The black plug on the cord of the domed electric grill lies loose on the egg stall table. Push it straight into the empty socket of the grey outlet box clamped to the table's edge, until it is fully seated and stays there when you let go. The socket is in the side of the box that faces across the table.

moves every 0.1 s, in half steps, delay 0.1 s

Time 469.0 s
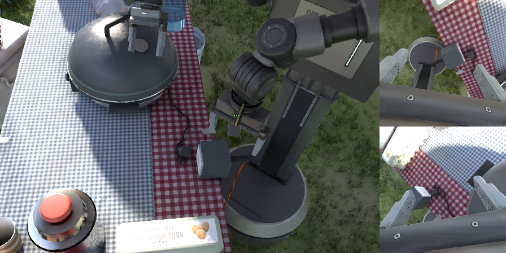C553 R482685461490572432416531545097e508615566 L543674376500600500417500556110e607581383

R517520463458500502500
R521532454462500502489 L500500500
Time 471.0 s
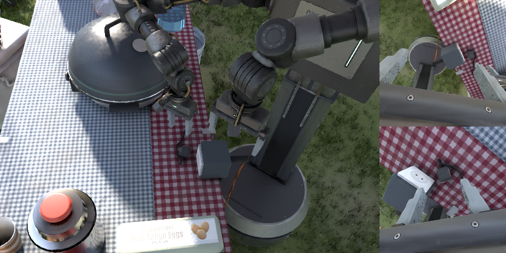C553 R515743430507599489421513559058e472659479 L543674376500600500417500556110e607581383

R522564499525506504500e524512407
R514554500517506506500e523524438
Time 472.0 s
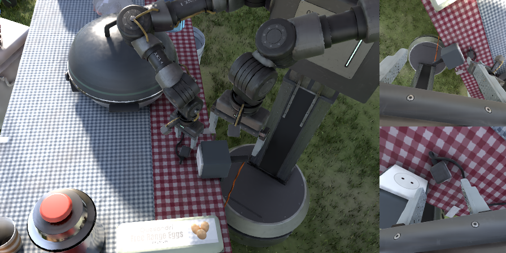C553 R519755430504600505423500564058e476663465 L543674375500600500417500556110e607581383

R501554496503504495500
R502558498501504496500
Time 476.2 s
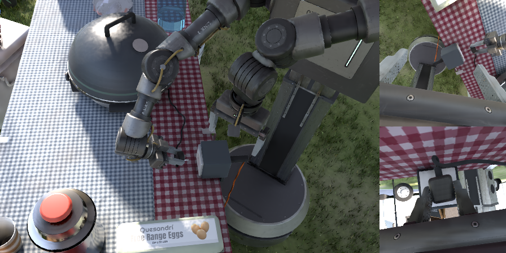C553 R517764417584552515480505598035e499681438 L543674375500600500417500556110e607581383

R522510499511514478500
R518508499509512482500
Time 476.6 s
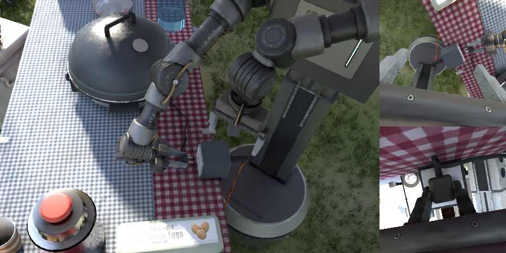C553 R520766416591540510489500599035e503687439 L543674376500600500417500556110e607581383

hold
R506502501500500498500
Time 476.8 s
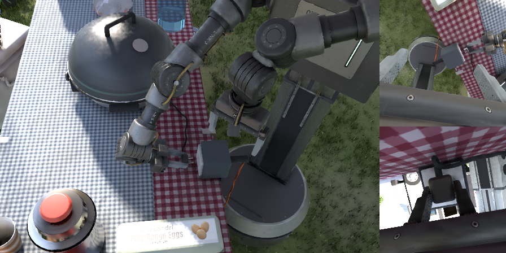C553 R520766416591539510490500599035e502687439 L543674376500600500417500556110e607581383

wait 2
R514502502501500494500
R523500503503500491500
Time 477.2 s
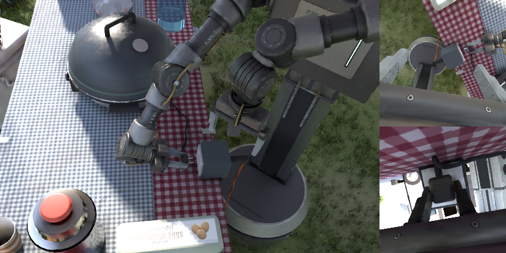C553 R520766416592539510490500599035e503687439 L543674376500600500417500556110e607581383

R525500504502500490500
R521500503502500490500
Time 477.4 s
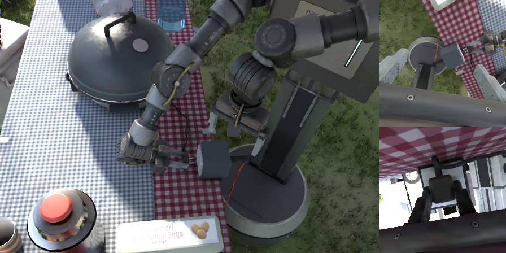C553 R522765416593537510490500599035e503688439 L543674376500600500417500556110e607581383

R519502503
R518500501
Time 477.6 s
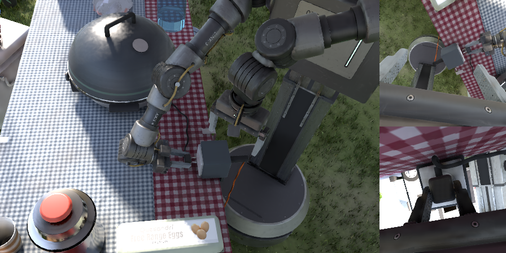C553 R523765416594534510489499599035e504689439 L543674376500600500417500556110e607581383

R521502503
R523502503
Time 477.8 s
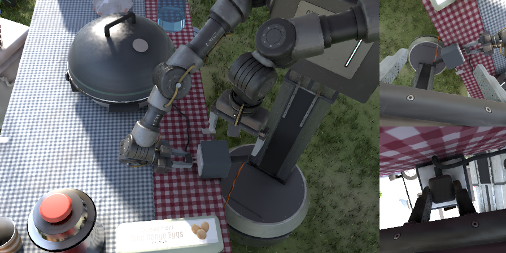C553 R525765416594533510490499599035e504689439 L543674376500600500417500556110e607581383

R523504505
R529504504
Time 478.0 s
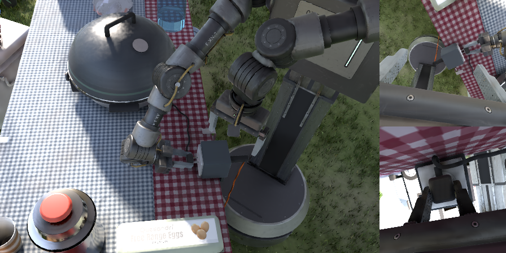C553 R525765417594534510490499599035e503688439 L543674376500600500417500556110e607581383

hold
hold
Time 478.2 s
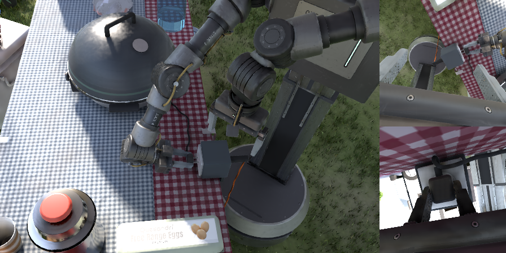C553 R525766417593534509490499600035e503688439 L542675376500600500417500556110e607581383

hold
hold
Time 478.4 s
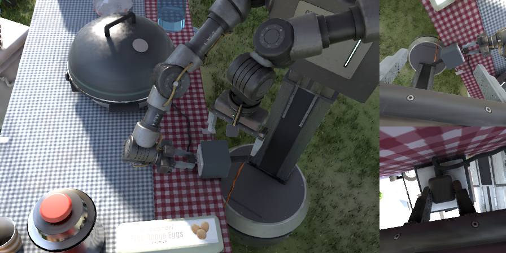C553 R526766417593535510490499599035e503688439 L543674376500600500417500556110e607581383

hold
R525500502
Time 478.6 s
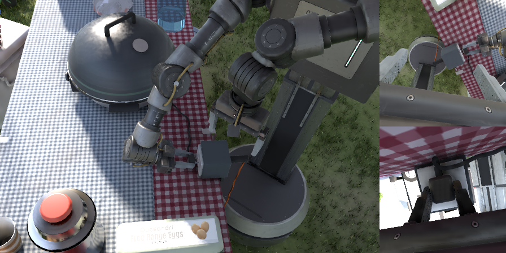C553 R526766417593535510490499599035e503688439 L543674376500600500417500556110e607581383

R531500503
R535500505
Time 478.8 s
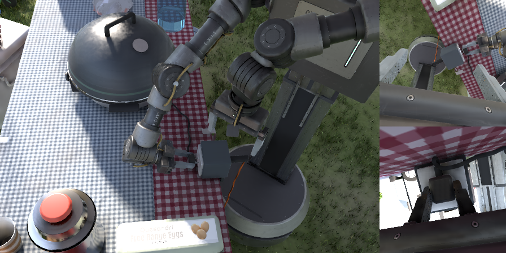C553 R527766417593535510490499599035e503688439 L543674376500600500417500556110e607581383

R539500504
R537500504
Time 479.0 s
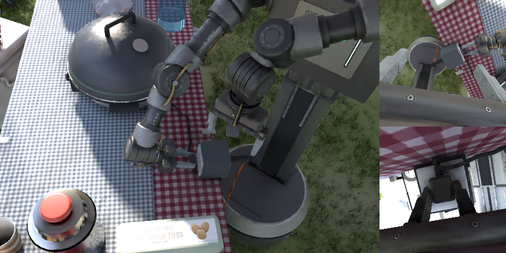C553 R528766417593535510490499599035e503688439 L543675376500600500417500556110e607581383

R539502504
R543502506
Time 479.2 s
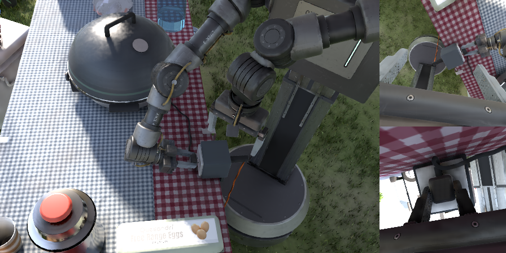C553 R528766417593536509490499600035e502688440 L542675376500600500417500556110e607581383

R545502505
R545502505
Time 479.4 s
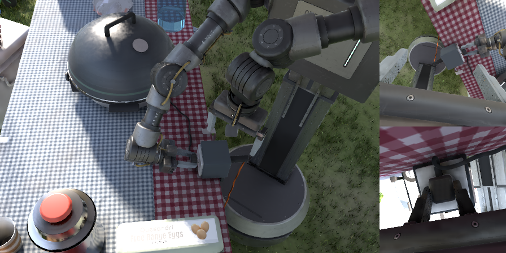C553 R528766417593536509490499600035e502688440 L542675376501600500417500556110e607581383

hold
hold
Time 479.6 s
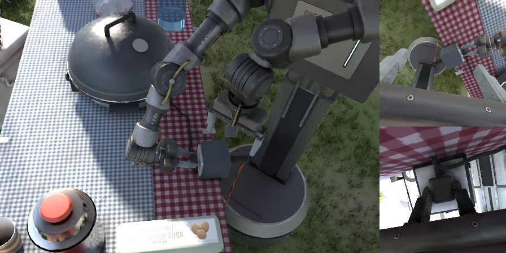C553 R529766417593536509490499600035e502688440 L542675376501600500417500556110e607581383

R547502505
R552502506
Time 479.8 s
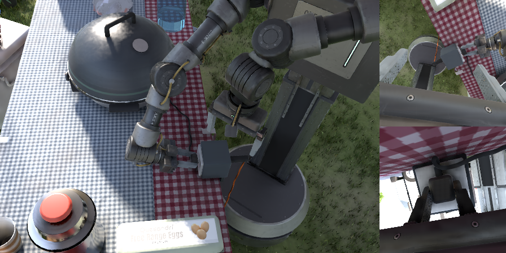C553 R529766417593536509490499600035e502688440 L542675376501600500417500556110e607581383

R555502506
R554504506
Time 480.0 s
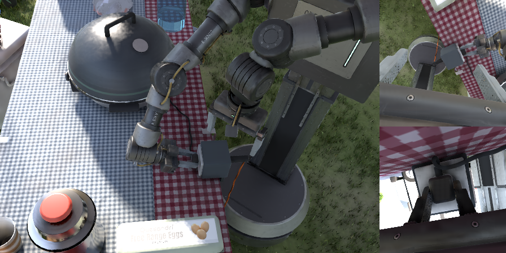C553 R530766417593536509490500600035e502687440 L542675376501600500417500556110e607581383

R555504506
R558504507
